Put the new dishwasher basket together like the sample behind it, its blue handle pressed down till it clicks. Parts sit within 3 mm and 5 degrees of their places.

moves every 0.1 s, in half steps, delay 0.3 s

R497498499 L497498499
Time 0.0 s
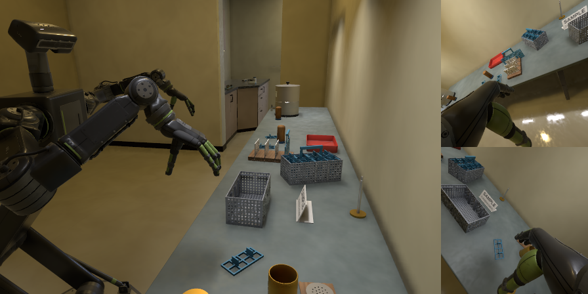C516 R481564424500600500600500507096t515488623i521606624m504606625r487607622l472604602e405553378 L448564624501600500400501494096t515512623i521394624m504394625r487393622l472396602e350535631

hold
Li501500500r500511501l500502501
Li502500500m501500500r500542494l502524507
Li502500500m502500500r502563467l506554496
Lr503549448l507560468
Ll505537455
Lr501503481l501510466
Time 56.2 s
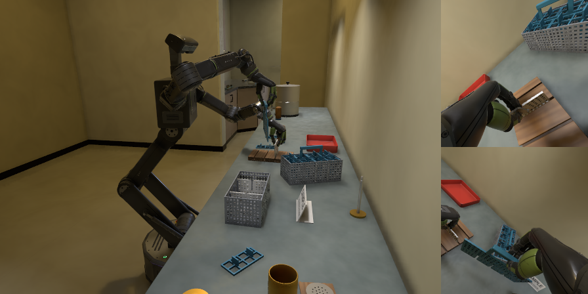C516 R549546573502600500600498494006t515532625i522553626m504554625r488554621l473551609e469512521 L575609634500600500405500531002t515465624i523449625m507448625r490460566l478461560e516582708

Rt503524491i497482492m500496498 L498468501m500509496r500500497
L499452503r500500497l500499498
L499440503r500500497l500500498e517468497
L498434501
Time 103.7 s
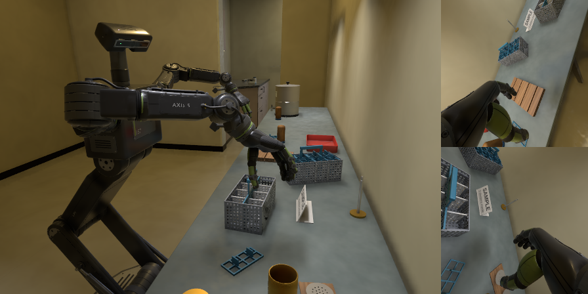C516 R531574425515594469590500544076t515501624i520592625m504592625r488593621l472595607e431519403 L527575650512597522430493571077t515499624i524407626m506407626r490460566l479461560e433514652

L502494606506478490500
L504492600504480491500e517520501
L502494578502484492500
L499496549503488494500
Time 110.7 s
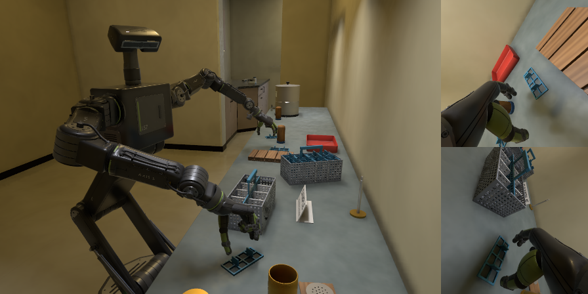C516 R511615419522594474577500564077t515501624i524593626m506592625r490540566l478539560e413544417 L568607682508594534403500523077t515499624i524407626m506407626r490460566l479461560e477521660

L544552465
L520568486
L504560495
L498540497
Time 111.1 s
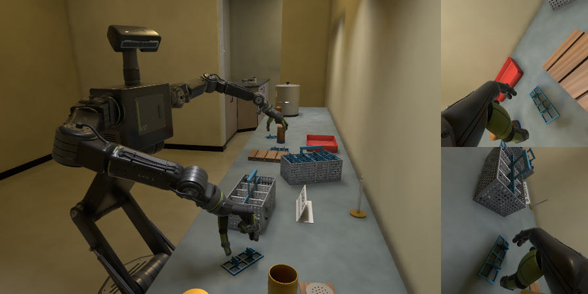C516 R511615419522594474577500564077t515501624i524593626m506592625r490540566l478539560e413544417 L581602669508594533404499528077t515499624i524407626m506407626r490460566l479461560e483533659

L496516498
L497504499
hold
hold
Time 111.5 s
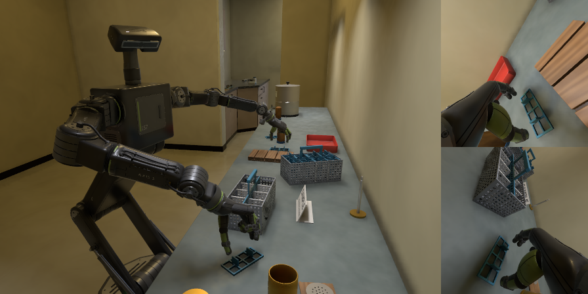C516 R511615419522594474577500564077t515501624i524593626m506592625r490540566l478539560e413544417 L585615667509594533404499528077t515499624i524407626m506407626r490460566l479461560e484549658

R501514502497498499500t500505500i500496500m500495500 L497508499t500494500i499503500m500505500
R505532504 L499520498
R504538502t500505500i500496500m500495500 L499530498t500494500m500505500
R500534500t500505500i500496500m500495500 L497530499t500495500i500503500m500505500
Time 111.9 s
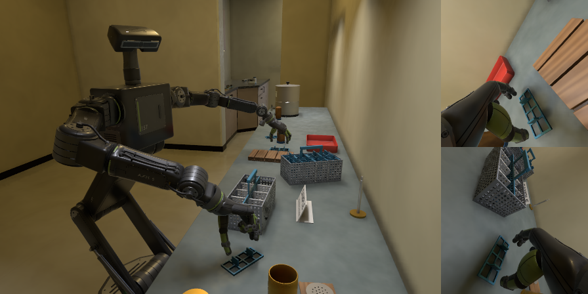C516 R511615419522594474577500564077t515501624i524593626m506592625r490540566l478539560e413544417 L585616667509594533404500528077t515499624i524407626m506407626r490460566l479461560e484550658

R497528499t500505500i500496500m500495500 L496526500t500495500m500505500
R497518499t500505500i500496500m500495500e506506503 L497516499t500496500i500503500m500505500
R497508499t500504500i500496500m500495500 L497508499t500496500i500503500m500505500
R497502499t500504500i500496500m500495500 Lt500496500m500505500
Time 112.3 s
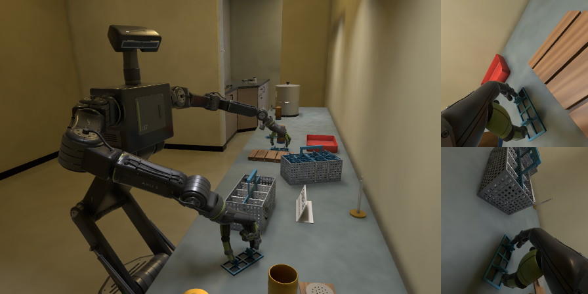C516 R512623419522594473576500565065t515507624i523588626m506586625r490540566l478539560e415549418 L585622667509594533404500528065t515492624i523411626m506413626r490460566l479461560e485554656

Rt500499500i500496500m501500500 Lt500501500i500503500m500500499
Ri500495500m500501500 Li500503500
Li500503500
Ri500495500 Li500504499
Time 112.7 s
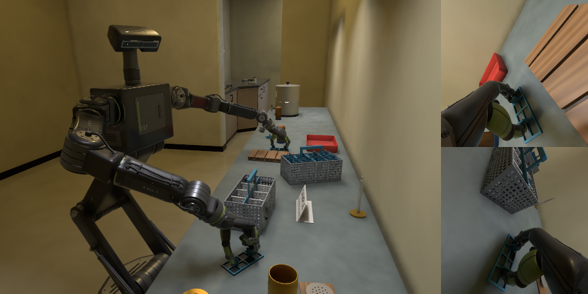C516 R512625420523594474576500565057t515510624i523583626m506582626r490540566l478539560e416549419 L585625667510594533404500528058t515489624i523415626m506417626r490460566l479461560e485557655

R496500498t500506500i500498500m500497499
R496496498t501514499i500495499m500493498r500500498l501501498 L497492499t500499500i500499500
R496488498t501522498i499491499m500490498r500500497 L497484499t500490500i500502500m500504500r500500499l500499499
R499468498t501522497i499489499m500490498r500500497l501500497 L499464498t501481498i500507500m500508499r500500497l501500497
R497448499t501523497i499488499m500488498r500500497l500500497 L497444499t501478497i499511499m500510499l501500497
R498438501r500500497 L497418499i499511499m500510498r500500497l501500497
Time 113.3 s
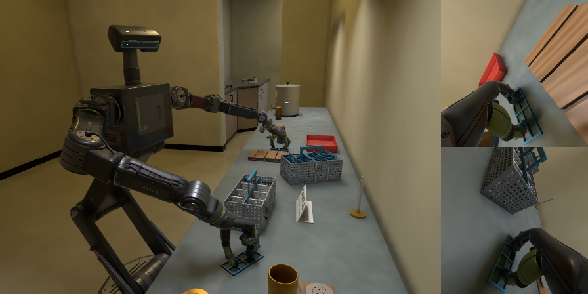C516 R512625420522594474576500565055t515511624i524581626m506581625r490540565l479539559e415549419 L585625667509594533404500528058t515490624i523418625m506417625r490460566l479461560e485556656

R497434499r500500497l500500498 L497400495499502498500t501479497i499513499m499512498r500500497l501500497
R497418499r500500497l501501498e491456493 L492398479498508501500
R498398501e489450497 L484410458498516504500r500500497l500500498
R498388501r500501497l500501498e487452498 L475438438496526505500
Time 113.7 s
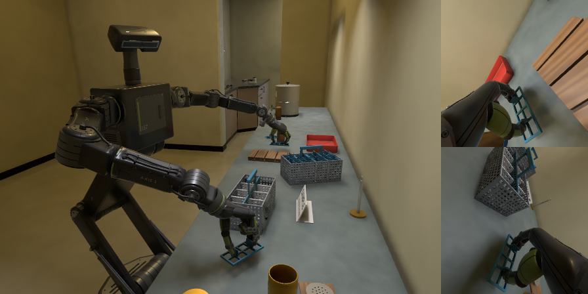C516 R512616419522594473576500565053t515512624i523580626m507580625r490540561l479540555e413545418 L585614667509594533404500528054t515487624i523418625m507418625r490460563l479461557e484548658

R498390504e491454501 L470466422493532504500t501477496m500511498r499499497l500499498
R500398519503496501500e495458503 L467480417493536504500
R500412539503492501500r499501499l500501499e500464504 L469484416494536506500
R501444569501488502500e506472506 L469482416494536506500r500499499l500499499
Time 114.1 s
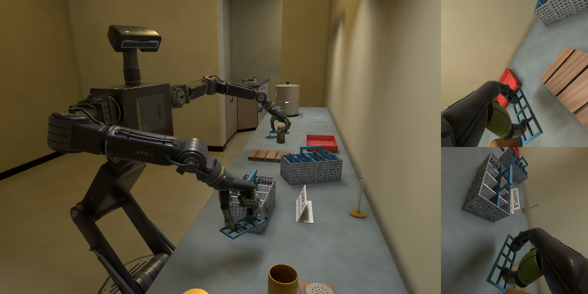C516 R512596419522594473576500565053t515512625i523580626m507580625r490541558l479541553e410535417 L582596659512595530408499540054t515487625i523419625m506419625r491460559l479461554e482529659

R503476596500484500500e516480507 L469484416495538503500
R502494606500484500500t502523497m499489498r500502499l500500499 L469482416495536503500
R501498608500484500500 L468482414495536503500r500499499l500499499
R501500608503482501500 L468482414496536500500
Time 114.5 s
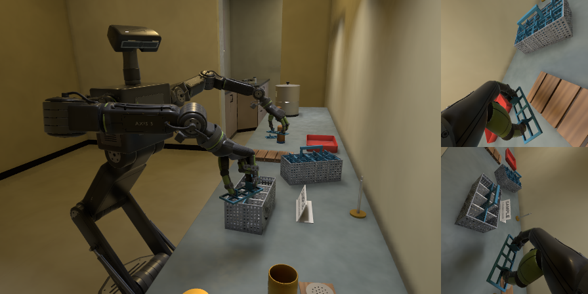C516 R512578428523594475573500569053t515512625i523580626m507580625r490542557l478542552e410527418 L576592640515596523422498563054t515487624i523419626m506419625r490459557l479460552e480524660

R501498608503482501500e537484515 L469482416496536500500
R501498608500482500500e542480519 L469482416496538500500
R500498607500482500500e545484522 L469484416496538500500
R500498607502482499500e548484525 L469484416497536499500
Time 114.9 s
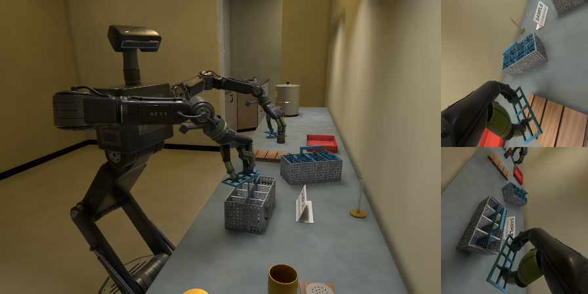C516 R513577452526594478563500577053t515512625i523580626m506580625r490543556l478542551e416524420 L569589622520597515442499582054t515487624i523419626m506419625r490458556l478458551e479525660

R503496607502482499500 L469482416499536498500
R501498608502482499500 L468482414498536497500
R500498602502484499500 L469484416498536497500
R499498577499488498500e543486533 L467484417498536497500
